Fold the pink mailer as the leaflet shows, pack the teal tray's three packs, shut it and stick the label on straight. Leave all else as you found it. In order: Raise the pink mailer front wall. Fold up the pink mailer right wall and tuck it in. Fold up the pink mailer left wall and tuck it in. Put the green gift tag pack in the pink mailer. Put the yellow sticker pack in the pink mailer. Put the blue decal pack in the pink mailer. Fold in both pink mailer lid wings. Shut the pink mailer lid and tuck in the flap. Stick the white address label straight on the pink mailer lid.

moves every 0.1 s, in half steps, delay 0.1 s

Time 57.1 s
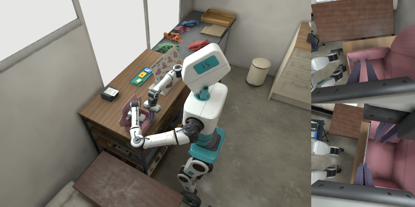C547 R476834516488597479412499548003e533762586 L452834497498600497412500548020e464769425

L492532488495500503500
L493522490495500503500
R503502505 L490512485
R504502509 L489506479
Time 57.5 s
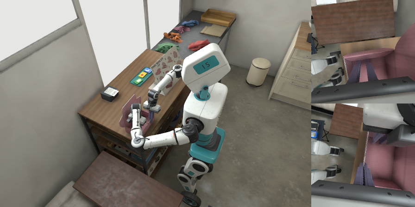C547 R476834515488597479412499548003e533762586 L451840496496600494412499548020e464772426

R505502511 L484504472
R507504514 L482502469
R509504518 L479502464
R510504522 L475504461
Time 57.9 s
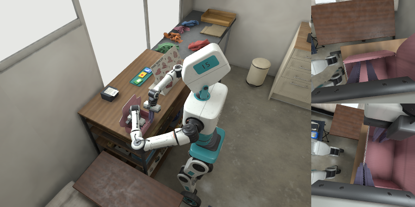C547 R476834515487597477412499547003e534762586 L450840493497600496413499549021e464772422

R510506522 L475506466
L478506469
hold
hold
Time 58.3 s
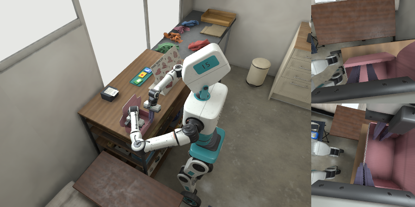C547 R476834515487596477412499547003e534762587 L449839492498600497412500548021e465772420

hold
hold
hold
hold
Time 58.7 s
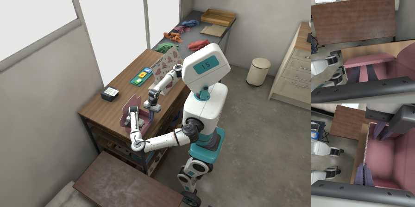C547 R476834515487596477412499547003e534762587 L449839491498600497412500548021e465772420

R511506524 L482506473
R512506526 L481506472
R513506527 L480508470
R514506529 L478508469
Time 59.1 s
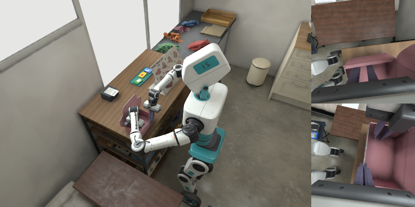C547 R476834515487596477412499547003e534762587 L449839491498600497412500548021e465772419

hold
hold
hold
hold
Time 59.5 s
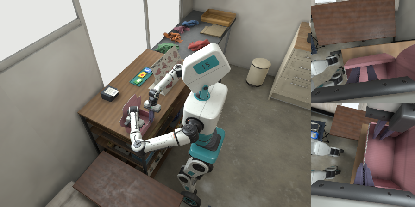C547 R476834515487596477412499547003e535762587 L449839491498600497412500548021e465772419

hold
hold
R507506517 L493496493
R501506504 L503480512
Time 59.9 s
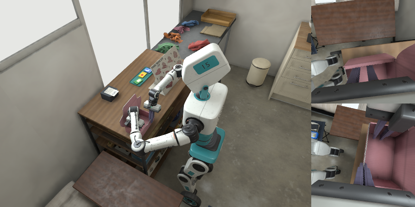C547 R476834515487596477412499547003e535762587 L449839491498600497412500548021e465772419

R499506503 L509458521502502499500e493478512
L507442514512502492500
L501438502510500493500
L497438495
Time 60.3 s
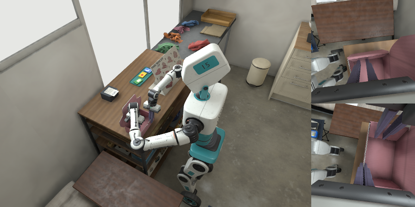C547 R476834516488597480412499548003e533762586 L450828494500600500412500548020e464767420

L487458477
L481484464
L484510472
R500504500500500500522 L492524488
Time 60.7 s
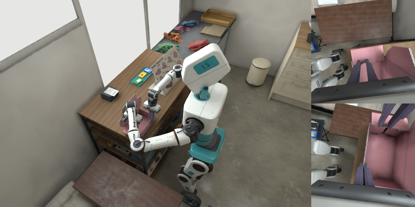C547 R476834516488597480412499548003e533762586 L447823488500600500412500548020e464765416

L498530497
L499534498
L499542498
R497502499 L499550498
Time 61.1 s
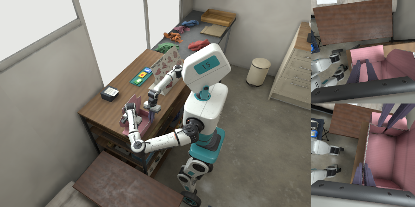C547 R476834516488597480412499548025e533762585 L447825488500600501412499548021e464766415

L499552498
L499552498498500501500
hold
hold
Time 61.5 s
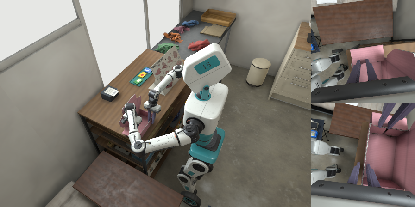C547 R476834515488597480412499548025e533762585 L447825488501600502412500548021e464767415

hold
hold
hold
hold
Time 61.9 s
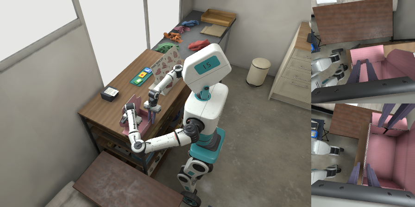C547 R476834515488597480412499548025e533762586 L447825488501600502412500548021e464767415

R492504503
R489504502
R491504501
hold
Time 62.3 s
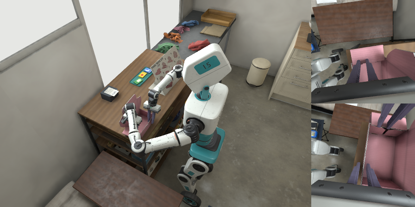C547 R476834516488597480412499548025e533762585 L447825488501600502412500548021e464767415

hold
hold
hold
hold
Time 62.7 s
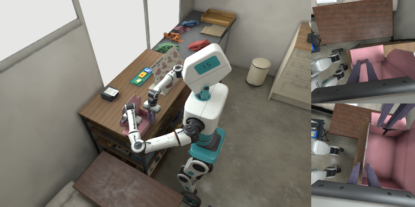C547 R476834516488597480412499548025e533762585 L447825488501600502412500548021e464767415

hold
hold
hold
hold
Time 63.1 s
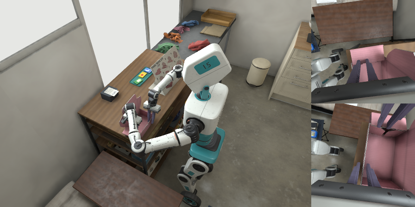C547 R476834516488597480412499548025e533762585 L447825488501600502412500548021e464767415

hold
hold
hold
hold
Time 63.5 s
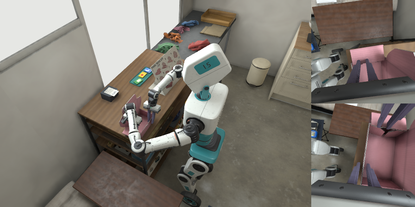C547 R476834516488597480412499548025e533762585 L447825488501600502412500548021e464767415

hold
hold
hold
hold
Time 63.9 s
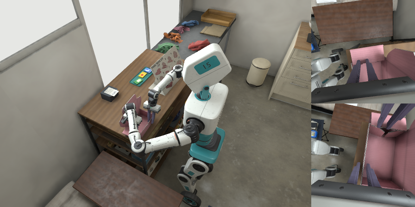C547 R476834516488597480412499548025e533762585 L447825488501600502412500548021e464767415

hold
hold
hold
hold
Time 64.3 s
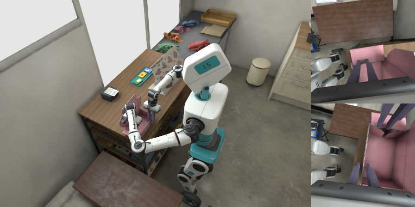C547 R476834516488597480412499548025e533762585 L447825488501600502412500548021e464767415

hold
hold
hold
R496504501499500498475 L495512492
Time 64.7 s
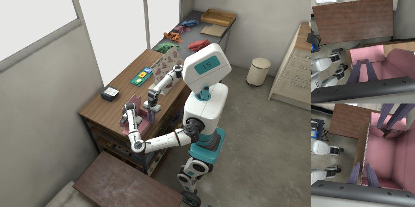C547 R476834516488597480412499548025e533762585 L447825489501600502412500548021e464767415

L493472490498502504500e498480494
L491438487507508507500e501466476
L490424485517516511507
L482452476529526515500
